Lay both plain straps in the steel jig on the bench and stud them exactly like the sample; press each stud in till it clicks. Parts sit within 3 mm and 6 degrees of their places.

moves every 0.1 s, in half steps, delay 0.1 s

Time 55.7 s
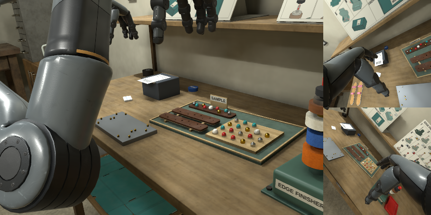C521 R506516382500600500557500582096t517487622i529606624m506607625r482607621e465542321 L466530496500600499442500418096t517513622i529394623m506393625r482393621e363492492

hold
L500496500
R500502500e494498498 L500490500e500490500
Re488496497 L500480500e500480500
Re486494497 L498472500e500472500
Re484492497 L498468500e500468500
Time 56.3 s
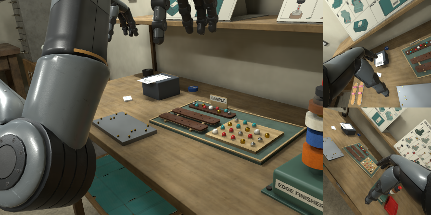C521 R506516382500600500558500582096t517487622i529606624m506607625r482607621e463541320 L466526496500600499442500418096t517513622i529394623m506393625r482393621e363488492

R498500500e482490497 L500466500e500466500
Re482490497 L500468500e500466500
R500500500e484490497 L500474500e500472500
R500498500e488492497 L500480500e500480500
Re494496500 L500488500e500488500
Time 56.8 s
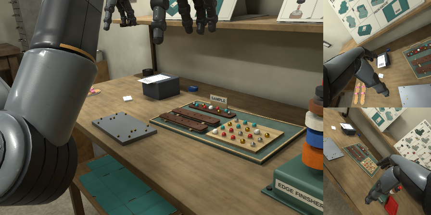C521 R506516382500600500558500582096t517487622i529606624m506607625r482607621e459539319 L466518496500600500442500418096t517513622i529394623m506393625r482393621e363480492

hold
hold
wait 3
Rr501492501
Rr503463497
Rr505438472
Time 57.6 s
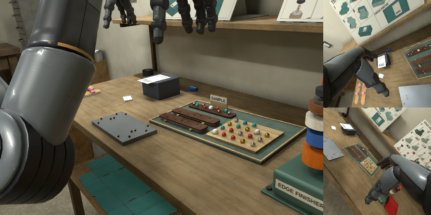C521 R506516382500600500558500582096t517487622i529606624m506607625r483601622e459539319 L466518496500600500442500418096t517513622i529394623m506393625r482393621e363480492

Rr504448451
Rr501475456
Rr500495477
hold
Rr500500495
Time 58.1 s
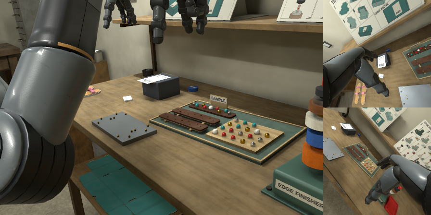C521 R506516382500600500558500582096t517487622i529606624m506607625r487540572e459539319 L466518496500600500442500418096t517513622i529394623m506393625r482393621e363480492

R500500500
R506504504502502502500
R517514513504504504500r500500499e503508508
R528524522508508507500e506516521
R538534533509512511500e510524529
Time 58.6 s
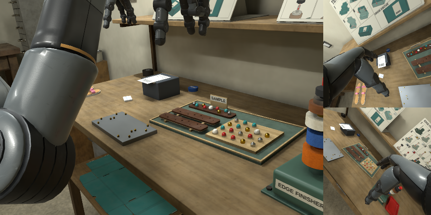C521 R507517383499600501559500581096t517487622i529606624m506607625r487540567e459539320 L466518496500600500442500418096t517513622i529394623m506393625r482393621e363480492

R545544546511514513500e513526535
R550556558511514513500e513530543
R553566572509516513500e514532553
R549574586507516513500e515532561
R544582600503514512500e517532568
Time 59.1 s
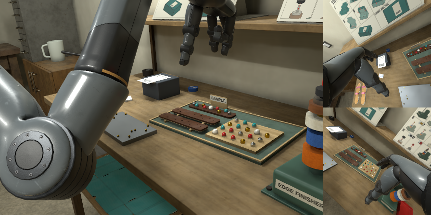C521 R520530397487598511569501573096t517487622i529606623m506607625r487540567e463546331 L466517496500600500442500418096t517513622i529394623m506393625r482393621e363480492

R535586613501514510500e514530573
R524586626498512506500e512526577
R512582633494508500500e512520579
R500576634492506495500e508518581
R490566632493502491500e506512579
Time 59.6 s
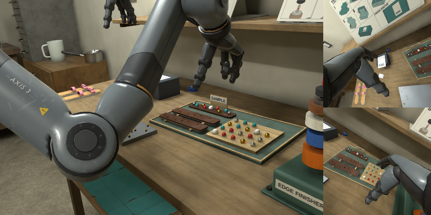C521 R528555432480597511576509564096t517487622i529606623m506607625r487540567e468554356 L466518496500600500442500418096t517513622i529394623m506393625r482393621e363480492

R480556627491500487500e504506575
R475546618491498485500
R472536606493496483500
R471526590495494482500
R474518574495494484500
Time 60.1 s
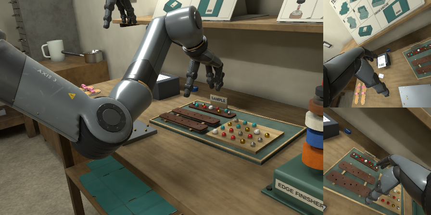C521 R523568464491600502576505565096t517487622i529606623m506607625r487540567e469554374 L466518496500600500442500418096t517513622i529394623m506393625r482393621e363480492

R480510555497496486500
R485506537499498490500
R492502519
hold
R498500500
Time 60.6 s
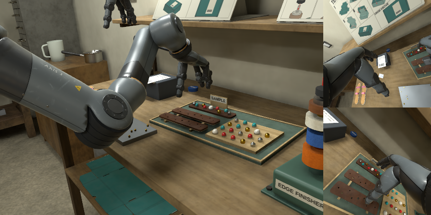C521 R519570475500600500575500566096t517487622i529606623m506607625r487540567e468554380 L466518496500600500442500418096t517513622i529394623m506393625r482393621e363480492

hold
hold
R500506498t500504501i500496501m500496500
R500510498t500510502i499491501m500490500
R500514498t500510501i499488501m500488500
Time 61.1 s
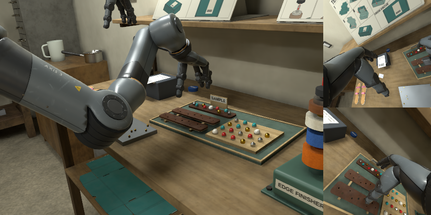C521 R519571475500600500575500566096t517490623i529603624m506605625r487540567e468554380 L466518496500600499442500418096t517513622i529394623m506393625r482393621e363480492

R500514500t500512500i499488500m500488500
R500512500500498500500t500512500i499489500m500488500
R500512500t500512500i499489500m500488500
R500512500t500514500i499489500m500488500
R498512500t500504500i500499500m500499500
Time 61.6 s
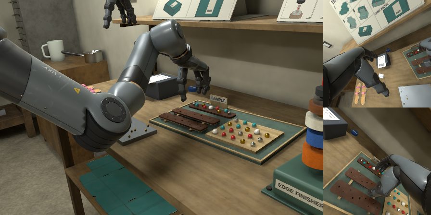C521 R520575474500600500574500567059t517509624i527584625m506584625r487540567e467555379 L466518496500600499442500418096t517513622i529394623m506393625r482393621e363480492

R498512500t500513499i500495500m500495499r500500498
R500512500t500502500m500495500r500500499
R500512500t500502500m500495500
R500512498t500505500i500496500m500497500
R500514498t501516498i499492499m500494499r500500498
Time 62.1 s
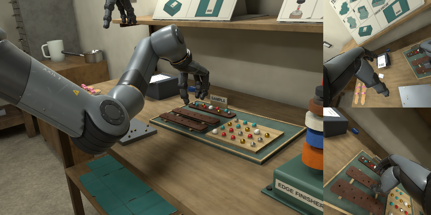C521 R519578475500600500574500567043t517517623i526577625m506577624r487540566e466556379 L466518496500600500442500418096t517513622i529394623m506393625r482393621e363480492

R500514500t500499500i500500499m500499500r500500501
R500512500i500503500m500501500
R500512500
R498512500
R498512500
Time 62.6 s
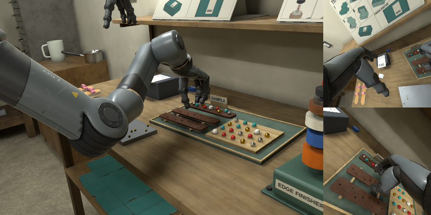C521 R519582474500600500574500567041t517518623i526577625m506576624r487540567e465557378 L466518496500600500442500418096t517513622i529394623m506393625r482393621e363480492

R500512500t500499500
R500512500
Re502498494
hold
hold
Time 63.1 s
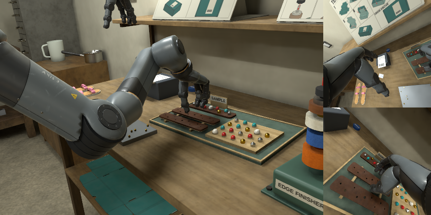C521 R519585474500600500574500567043t517517623i526577625m506576624r487540567e465557377 L466518496500600499442500418096t517513622i529394623m506393625r482393621e363480492

R500510502
R502520504
R502524502
R500524500
R498524498
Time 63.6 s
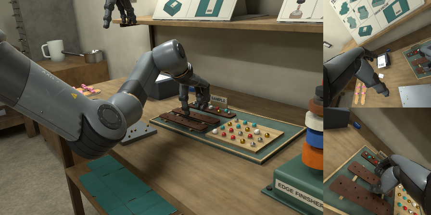C521 R520588475500600500574500567043t517517623i526577625m506576624r487540567e465558378 L466518496500600499442500418096t517513622i529394623m506393625r482393621e363480492

R498522500500500498500
R500512500
hold
hold
R500496500
R502494500t500503500i500497500m500498500
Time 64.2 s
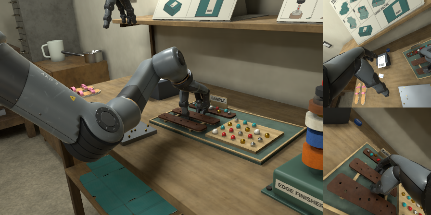C521 R520592475500600500574500567043t517517623i526577625m506576624r487540567e463559377 L466518496500600500442500418096t517513622i529394623m506393625r482393621e363480492

R502494500t500505500i500495500m500496500
R500496500m500496500
Rt500504500i500495500m500496500
Rt500499500i500499500m500501500
Rt500504500i500498500m500499500r500500499
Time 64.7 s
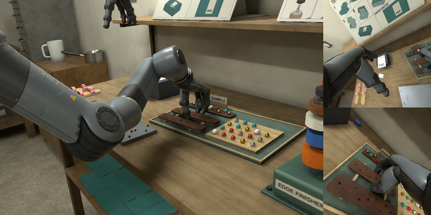C521 R520592475500600500574500567036t517520624i526572625m506572624r487540567e464558377 L466518496500600499442500418096t517513622i529394623m506393625r482393621e363480492

Rt500507499i500498499m500498499r500500497
hold
Rt501507498i500496499m500496499r500500497
Rt501507499r500500497
Rt501506499r500500497
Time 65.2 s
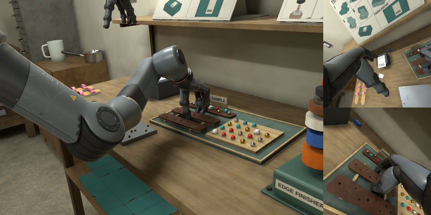C521 R520591475501600500574500567034t517521623i526572624m506572624r487540563e464558377 L466518496500600500442500418096t517513622i529394623m506393625r482393621e363480492

R500498500r500500497
R500492500
R498482500
R492472499m500497500r500501498
R482468497
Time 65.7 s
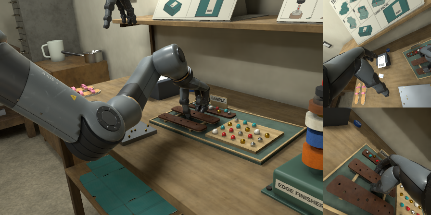C521 R519589475501600500574500567034t517521623i526572624m506572624r487540560e464558377 L466518496500600499442500418096t517513622i529394623m506393625r482393621e363480492

R452474492
R421484488500502500500
R405492487500504502500
R403496486500504502500
R403500486500504500500
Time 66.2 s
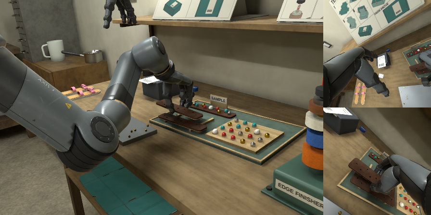C521 R505584473501600500575499566034t517521623i526572624m506572625r487541558e460562373 L466518496500600499442500418096t517513622i529394623m506393625r482393621e363480492

R403500486498506500500e471522484
R403500486e473520488
R403500486500504502500e469520490
R403500486500504502500
R405500487498504502500
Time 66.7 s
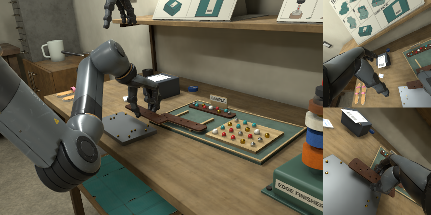C521 R476584468501600501578499562034t517521623i526572624m506572625r487541558e450570368 L466518496500600499442500418096t517513622i529394623m506393625r482393621e363480492

R413502487498504502500
R425506490500504500500
R446512494500504500500
R470516496
R486512497
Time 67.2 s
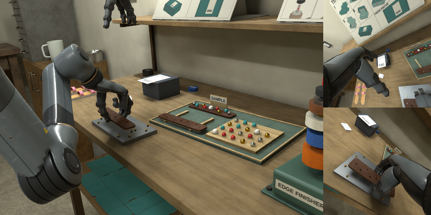C521 R456586465501600500581499559034t517521623i526572624m506572625r487541558e443573367 L466518496500600499442500418096t517513622i529394623m506393625r482393621e363480492

R496504500
hold
hold
R502502504494502498500
R504506506490504493500
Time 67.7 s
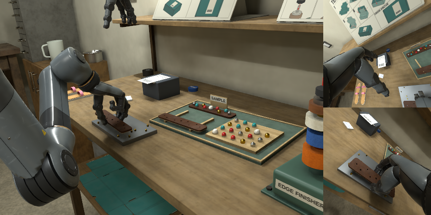C521 R455587465500600500581500559034t517521623i526572624m506572625r487541558e442573367 L466518496500600499442500418096t517513622i529394623m506393625r482393621e363480492

R502514504
R500518500
R500518498
R500512498
R500506500
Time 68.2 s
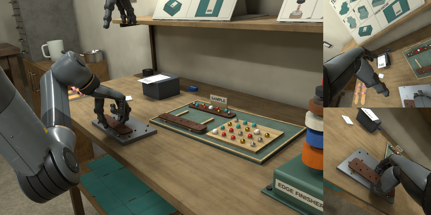C521 R456590466503600496582500558034t517521623i526572624m506572625r487541558e442573369 L466518496500600499442500418096t517513622i529394623m506393625r482393621e363480492

hold
hold
Rt500505499i500498500r500501500
Rt500502500i500499500m500499500
Rt500499500i500501500m500501500r500499500
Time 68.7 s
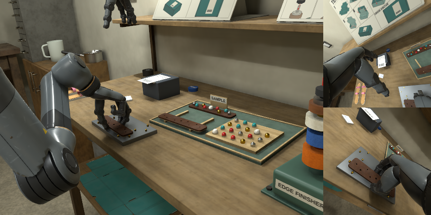C521 R456591466503600496582500558035t517521623i526572624m506572625r487542558e442573368 L466518496500600500442500418096t517513622i529394623m506393625r482393621e363480492

Rt500499500i500502500m500502500r500499500
Rt500498500i500503500m500502500
Rt500498500i500503500m500503500
Rt500497500i500505500m500504500
Ri500505500
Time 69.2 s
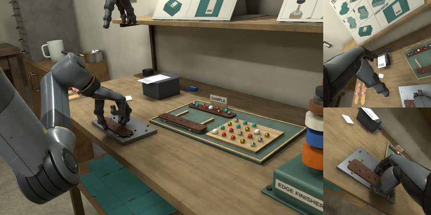C521 R456591466503600496582500558040t517518623i526574624m506575625r487541558e442573368 L466518496500600500442500418096t517513622i529394623m506393625r482393621e363480492

hold
Ri500503500
hold
R500494500
R500486500
R504474500i500499500m500501500r500500503e511494509
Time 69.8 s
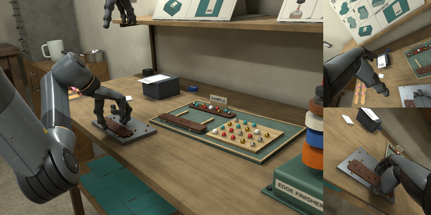C521 R456590466503600496582500558046t516516623i526579624m506578625r487541558e442573369 L466518496500600500442500418096t517513622i529394623m506393625r482393621e363480492

R512466499r500499505
R540468499500498500500r500499506
R568474499500496500500r500500505
R584486499502496502500
R588496499502496502500r500500502
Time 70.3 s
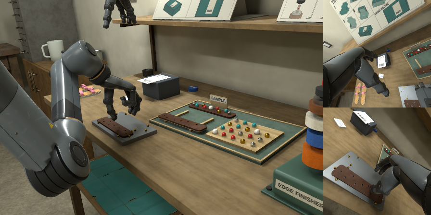C521 R469583466503600496580500560046t516516623i526578624m506578625r487540565e448570369 L466518496500600500442500418096t517513622i529394623m506393625r482393621e363480492

R589500497502494500500
R589498497504494500500
R589500497504494502500
R590500499502494500500
R590500499502496500500
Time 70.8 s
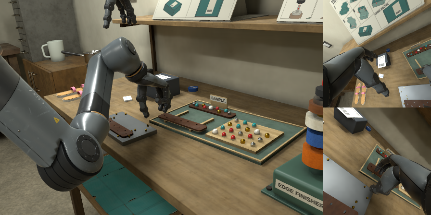C521 R494583465501600498577500564046t516516623i526578624m506578625r487540566e456566367 L466518496500600500442500418096t517513622i529394623m506393625r482393621e363480492

R584502499504496500500e530478498
R564510497502496500500
R544514497502496500500
R520510498
R504504498 L498500500
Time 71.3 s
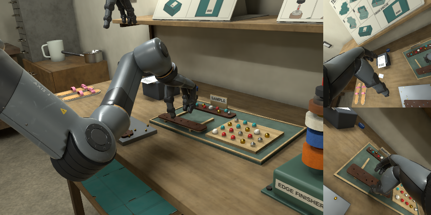C521 R509585465500600500574500567046t516516623i526578624m506578625r487540566e461562367 L466518496500600500442500418096t517513622i529394623m506393625r482393621e363480492

hold
hold
R496510498
R494520498
R496526498
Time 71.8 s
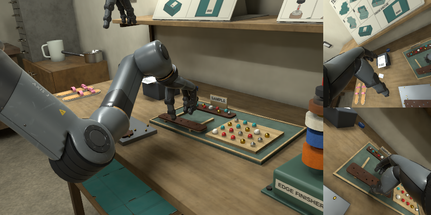C521 R508587465500600500574500567046t516516623i526578624m506578625r487540566e460563366 L466518496500600500442500418096t517513622i529394623m506393625r482393621e363480492

R498524500
R498518500
R500512500
hold
hold
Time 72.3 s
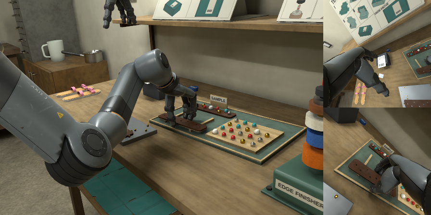C521 R508592465500600500574500567046t516516623i526578624m506578625r487540566e459564366 L466518496500600499442500418096t517513622i529394623m506393625r482393621e363480492

Rt500503500i500498500m500497499
Rt500505500i500496500m500494499
Ri500496500m500495500
Rt500504500i500496500m500496500
Rt500504500i500496500m500496500
Rt500499500i500496500m500501500
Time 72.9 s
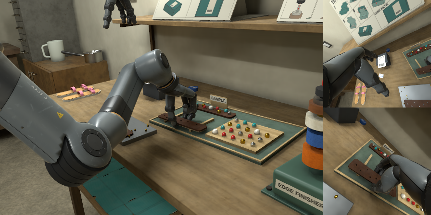C521 R508592465500600500574500567036t516520624i526573624m506573624r487540566e459564366 L466518496500600500442500418096t517513622i529394623m506393625r482393621e363480492

Rt500501500i500501500m500499500
Rt501506499i500499500m500498499r500500499
Rt501508499m500497499r500500497
Ri500497500m500496499
Rr500500497
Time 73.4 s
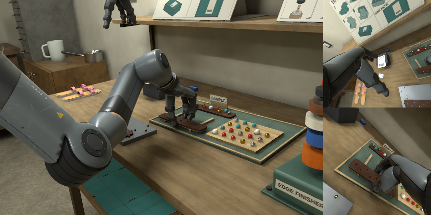C521 R508592465500600500574500567035t517522624i526573625m506573624r487540564e459564366 L466518496500600500442500418096t517513622i529394623m506393625r482393621e363480492

Ri500496499r500500497
Rr500500497
Rr500500497
R500492500
R498482500
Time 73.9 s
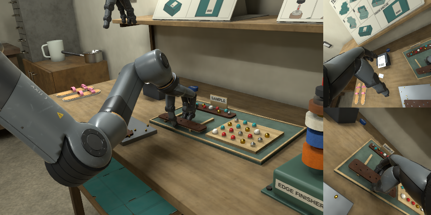C521 R508592465500600500574500567034t517521624i526572624m506572624r487540560e459564366 L466518496500600500442500418096t517513622i529394623m506393625r482393621e363480492

R492472501i500497500r500501499
R482468503
R455472511
R428482518500502500500r500501499
R414492521500506500500
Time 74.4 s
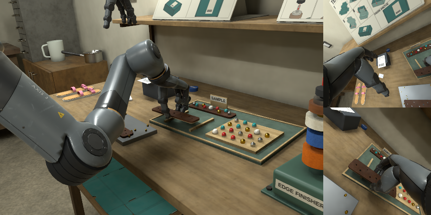C521 R499584467501600500575499566034t517521624i526572625m506572624r487541558e457565367 L466518496500600500442500418096t517513622i529394623m506393625r482393621e363480492

R412498521500508500500
R412500519498508500500
R414500519498506502500
R418500520500506502500e478512522
R426504518500506500500e480510521
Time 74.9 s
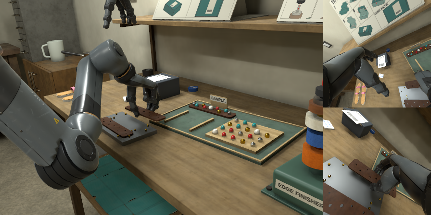C521 R478584472500600500579500562034t517521624i526572625m506572624r487542558e451569372 L466518496500600500442500418096t517513622i529394623m506393625r482393621e363480492

R449512512500506500500e483508513
R471516506
R488512503500502500500
hold
hold
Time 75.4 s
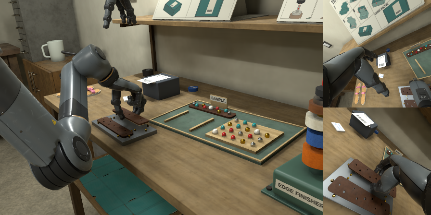C521 R468587474501600500581499558034t517521624i526572625m506572624r487542558e447571375 L466518496500600500442500418096t517513622i529394623m506393625r482393621e363480492

hold
R500510498502500504500
R500520498504500506500
R500520498
R500514500
hold
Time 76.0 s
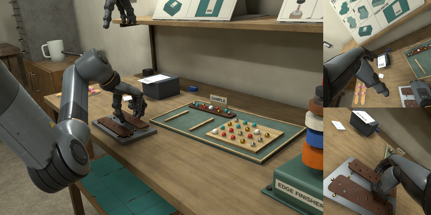C521 R468590474498600501581501558034t517521624i526572625m506572624r487542558e446571373 L466518496500600500442500418096t517513622i529394623m506393625r482393621e363480492

R498502500
hold
hold
Rt500503500i500498500m500498500
Rt500499500i500499500m500499500
Ri500501500m500501500
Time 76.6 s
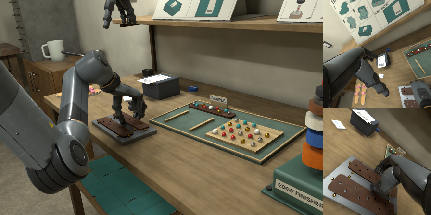C521 R468591474498600502581501558035t517521624i526573625m506572624r487542558e446571373 L466518496500600500442500418096t517513622i529394623m506393625r482393621e363480492

Rt500499500i500502500m500502500
Rt500498500i500503500m500503500
Rt500497500i500504500m500504500
Rt500496500i501506500m500505500
Rm500505500
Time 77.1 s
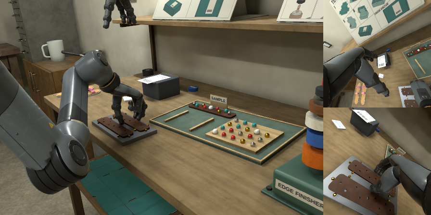C521 R467591474498600502581501558043t516517624i526577625m506576624r487542558e446571373 L466518496500600500442500418096t517513622i529394623m506393625r482393621e363480492

Ri500504500m500504500
Ri500501500
R500496500i500499500
R500490500
R500480500m500499501r500500501
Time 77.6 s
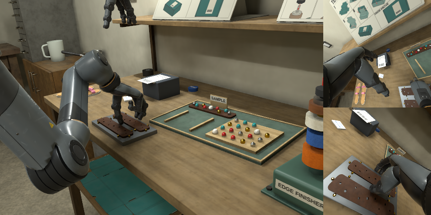C521 R468590474498600501581501558047t516516624i526579625m506580624r487542558e446571373 L466518496500600500442500418096t517513622i529394623m506393625r482393621e363480492

R502470500i500499500r500499505
R506460498m500498500r500499505
R515454493r500499505
R517464491r500499504
R508482497
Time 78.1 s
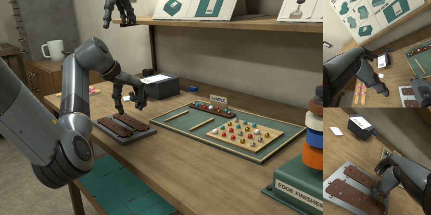C521 R470581473498600502581501558046t516515624i526578625m506578624r487540564e448570375 L466518496500600499442500418096t517513622i529394623m506393625r482393621e363480492

Rr500500502
R500500500
hold
Rt500499500i500501500
Rt500493501i501508502m500491497
Rt500483501i501515502m500475481
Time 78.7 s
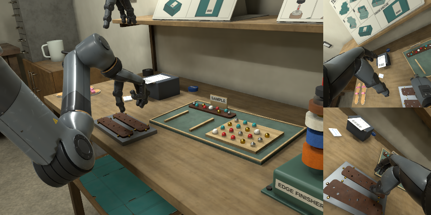C521 R470580473498600502581501558048t516513624i527581626m506576624r487540566e448570375 L466518496500600500442500418096t517513622i529394623m506393625r482393621e363480492

Rt501478499i502521499m500469462
Rt501480497i502518497m500479458
Rm500492473
Rm500499490
Rm500499496
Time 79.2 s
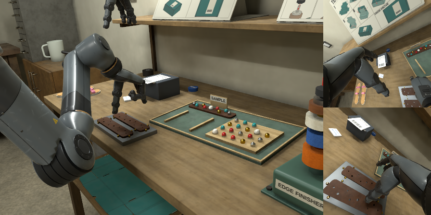C521 R470580473498600501581501558070t517488622i529605624m506544577r487540566e448570375 L466518496500600500442500418096t517513622i529394623m506393625r482393621e363480492

hold
Rt500507502i500499501
R514500495500498500500t500513501i500493501
R533500487500494500500t500515499i499489501
R550500480500492500500t500512495i499486498
R558498478500490498500t500511489i499488494
